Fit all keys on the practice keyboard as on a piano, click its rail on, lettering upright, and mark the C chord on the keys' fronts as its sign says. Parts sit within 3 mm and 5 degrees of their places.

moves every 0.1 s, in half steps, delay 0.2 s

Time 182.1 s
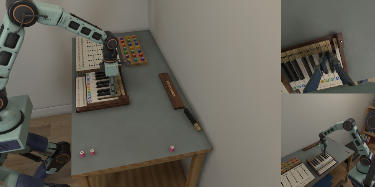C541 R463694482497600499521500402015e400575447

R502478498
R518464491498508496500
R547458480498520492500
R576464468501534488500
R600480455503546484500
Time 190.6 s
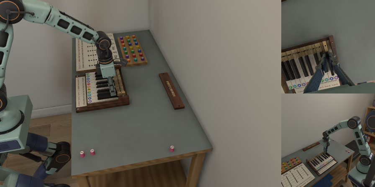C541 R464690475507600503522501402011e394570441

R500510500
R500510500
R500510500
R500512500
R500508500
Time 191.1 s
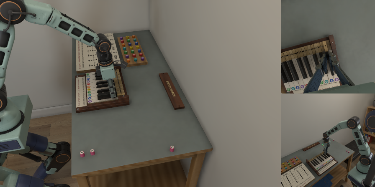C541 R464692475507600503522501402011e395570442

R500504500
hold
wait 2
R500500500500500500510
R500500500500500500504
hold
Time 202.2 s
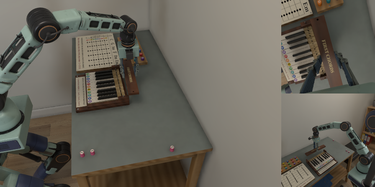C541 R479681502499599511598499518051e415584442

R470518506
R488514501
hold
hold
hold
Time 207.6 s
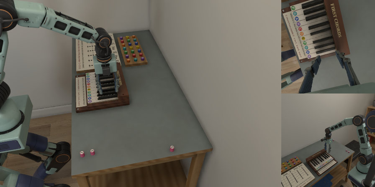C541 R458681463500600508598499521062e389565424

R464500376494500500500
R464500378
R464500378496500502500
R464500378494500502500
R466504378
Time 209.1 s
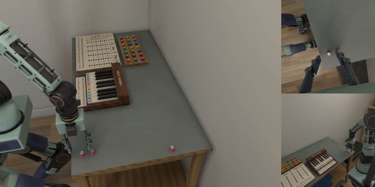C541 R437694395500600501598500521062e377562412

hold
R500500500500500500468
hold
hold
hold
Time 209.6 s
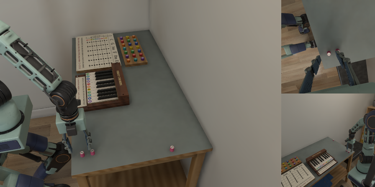C541 R437693395500600500598500521053e377562412

hold
hold
hold
R502506500
R504514500
R504518500
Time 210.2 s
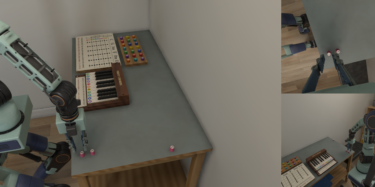C541 R437694395500600500598500521030e377562412

R504518500
R502518500
R502520500
R500520500
R498516500
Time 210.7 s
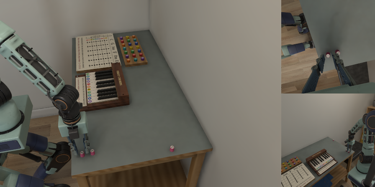C541 R438699395500600500598500521030e381564410

R500510500
R500504500
hold
hold
R500500500500500500480
hold
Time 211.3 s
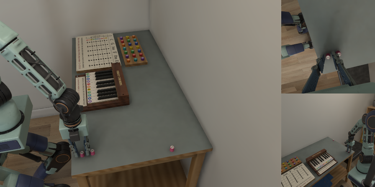C541 R438701395500600500598500521030e383564409

hold
hold
hold
hold
R500494500
R500480500
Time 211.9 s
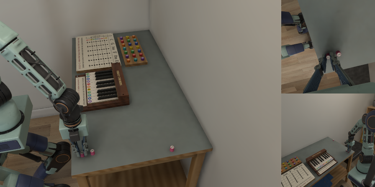C541 R438701395500600500598500521015e383564409

R500462506500504500500
R499442518500514500500
R498434542500530500500
R496440574500552500500
R493458596500570500500
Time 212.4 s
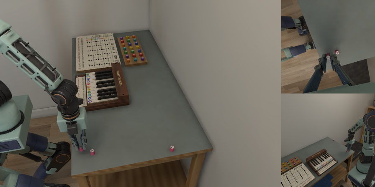C541 R438690399500600500600500509015e374561415

R492478606502578502500
R492492608502582500500
R494500608502582500500
R492500612502582500500
R494500608504580500500
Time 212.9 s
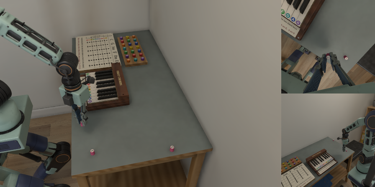C541 R437684428500600499581499441015e367560422

R494502608504582500500
R492502608502584500500
R492502608502582500500
R492500610502582498500
R494500612502584498500
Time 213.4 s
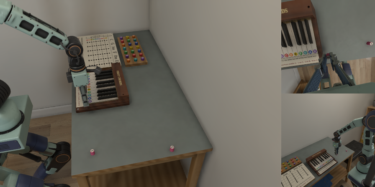C541 R435684457500600499518499402015e372560426

R492500610502584500500
R492502606502582500500
R492504606502582500500
R493506602502578500500
R494510584502564498500
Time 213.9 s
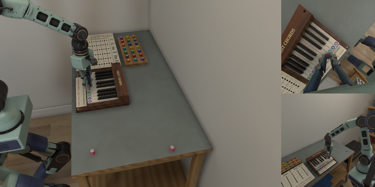C541 R433684487500600499443499418015e382564436

R495512562502546498500
R498516534502526500500
R499514514502512500500
R500508504
R500502500500502500500
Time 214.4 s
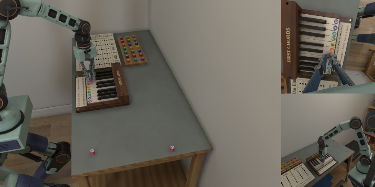C541 R432688502500600499417499444015e388568444

hold
hold
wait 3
R500508500500502500500
R500518502
R500520502500502500500
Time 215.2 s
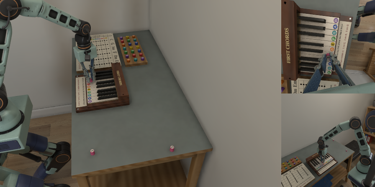C541 R432688502500600499417500444015e388568445

R500514500e510504501
R500510500e508504498
R500508500e504504500
Re502502500
hold
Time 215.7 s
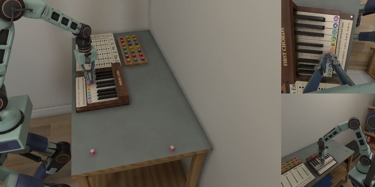C541 R432692502500600499416500446015e390569445

hold
R500504500500500500518
hold
hold
hold
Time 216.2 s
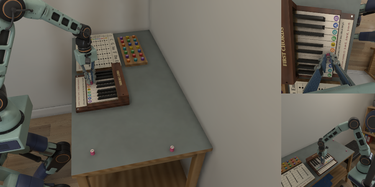C541 R432693502500600499416500446023e391569445

hold
R500498500
R500490498
R502478498
R515468487
R536462466498500498500
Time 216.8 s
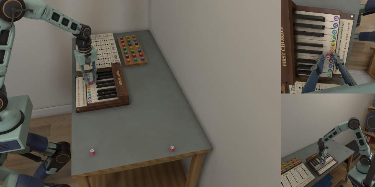C541 R432691502500600499416500446033e389569445

R559468441496500498500
R578480422496500498500
R591492411496500498500
R593498407496500498500
R591500409496500498500
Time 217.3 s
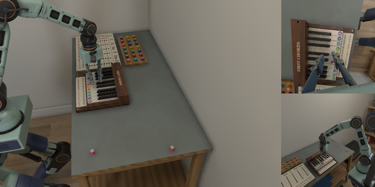C541 R446684487502600497416500446033e390568438

R591500411496500498500
R593500411496500496500
R593500409496500496500
R589500411496500498500e546524472
R591500411496500498500e550528471
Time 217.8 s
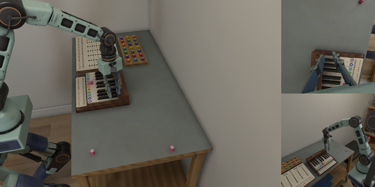C541 R471683462503600494416500445033e400572432

R591500411496500496500e547530474
R593500411494500496500e549536475
R591500411494500496500
R593502411496500496500
R591500411496500496500
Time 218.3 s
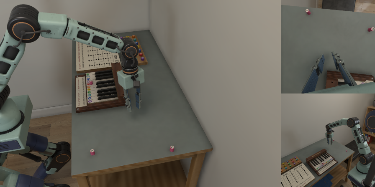C541 R496683437505599490416499445033e415582424

R591500411496500496500
R591504411496500496500
R591512411496500496500
R580526424496500496500
R557540445
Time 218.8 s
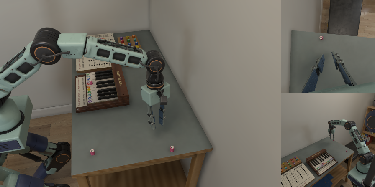C541 R521684412507599488416499445033e432602417

R534542470
R517532489
R506518498
hold
R500500502
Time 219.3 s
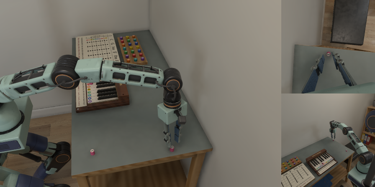C541 R532694401508599486416499446033e439616414

hold
hold
hold
R498514500
R496526500
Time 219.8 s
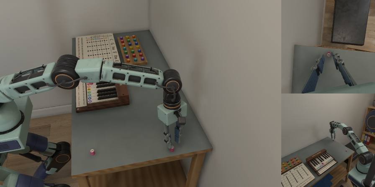C541 R532694402508599486416499446033e438616414

R496530498
R500524498
R500520500
R500516500
hold
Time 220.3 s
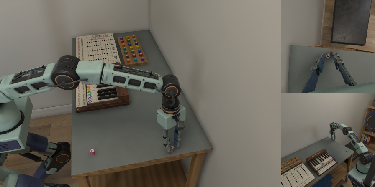C541 R531700401508599486416499446033e439616414

R500504500
hold
hold
R500500500500500500477
hold
hold
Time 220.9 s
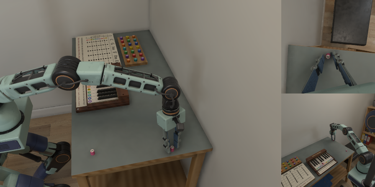C541 R531702401508599486416499446033e439617414

hold
hold
hold
R500496500
R500484500
R498466502500498500500
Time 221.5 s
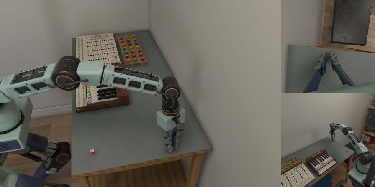C541 R531702401508599486416499446015e439617414

R487444511500488502500
R473430527500474504500
R447436547500452508500
R426454566499432512500e446410497
R414472578501422514500
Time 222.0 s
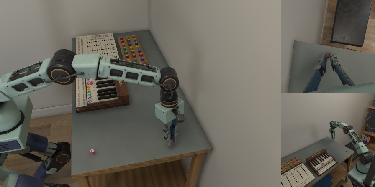C541 R527689405509599487425498434015e432603415

R412488579503418514500
R412498579503416514500
R410500579503416512500
R412500581505418510500
R412500581505418510500
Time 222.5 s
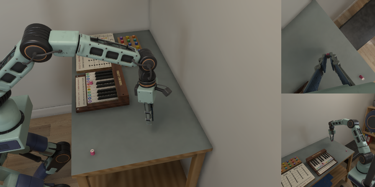C541 R504684427505600493491494401015e417584415

R412500579505418510500
R412502581508416508500e468476490
R412500579508418506500e470480490
R414500580508418504500
R410500583510416505500
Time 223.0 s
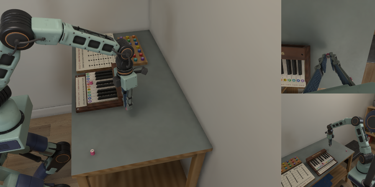C541 R477684451500600501570501429015e407576414

R412500580510418505500
R412502579512418503500
R412502581512416501500
R410502579512416499500e498500494
R414504576512420499500
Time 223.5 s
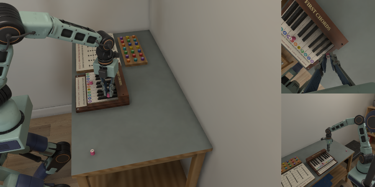C541 R455684471495600507600505493015e401572414

R426508566512432499500
R445512551510448499500
R466516532506468500500
R483518515504484500500
R494512506
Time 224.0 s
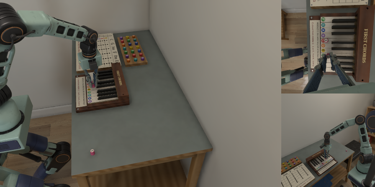C541 R436686489491599512585501553015e403573415

hold
hold
hold
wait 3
R500508498
R500516498502500500500
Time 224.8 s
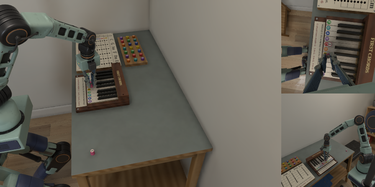C541 R435688490491599513583500556015e404574415

R500518500
R500514500
R500510500
R500508500
hold
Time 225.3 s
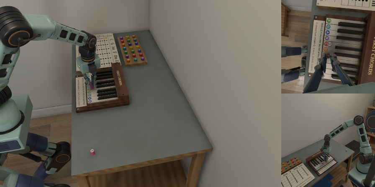C541 R435691490491599514583500556015e406575415

hold
R500502500500500500518
hold
hold
hold
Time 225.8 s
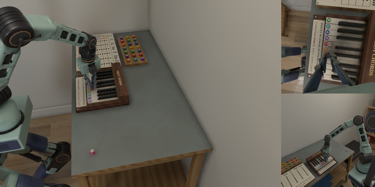C541 R435692490491599514583500556017e406576415

hold
hold
R500498500
R500486498
R503474490
R506466466498500500500
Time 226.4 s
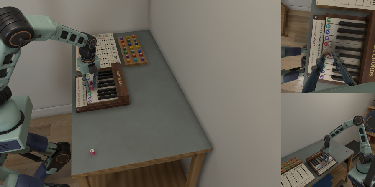C541 R435692490491599514583500556033e406575414

R509466436496500500500
R513474409496500498500
R516484389494500498500
R518492381494500498500
R518498379494500498500e452488457
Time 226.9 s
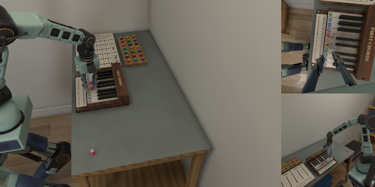C541 R437684474492599512583500556033e393569406

R518500377494500498500e456492460
R518500379494500498500e458494466
R518500379492500496500e462496470
R518500379492500496500e465498472
R518502381492500498500
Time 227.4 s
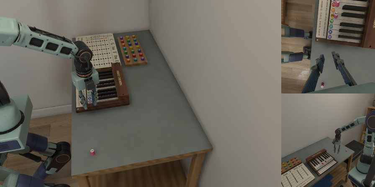C541 R442683441495600508583500556033e381567395

R518504381494500498500
R518510381494500496500
R516518387494500496500
R513532411494500498500
R509540440
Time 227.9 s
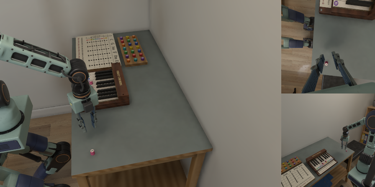C541 R446685408498600503583500556033e375569385

R505536472496500498500
R502526492
R500514500
hold
hold
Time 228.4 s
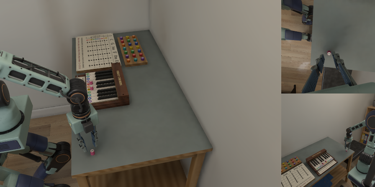C541 R448693397500600501583500556033e378572381

hold
hold
R502508502
R504516502
R504518502
R502516502
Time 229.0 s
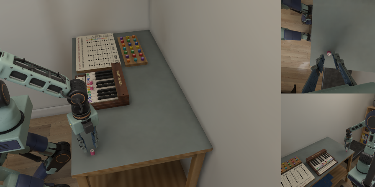C541 R448695397500600500583500556033e379573380

R502518502
R502522500
R500520500
R500514500
R500508500
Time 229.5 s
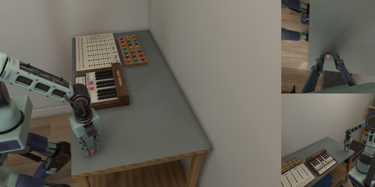C541 R449700397499600500583500556033e383575379

hold
hold
R500500500500500500477
hold
hold
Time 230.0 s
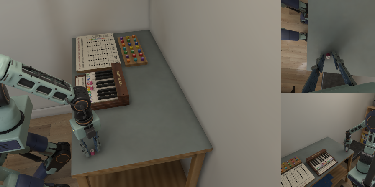C541 R449701397500600500583500556032e383576378

hold
hold
hold
R500496500
R500484500
R500468504
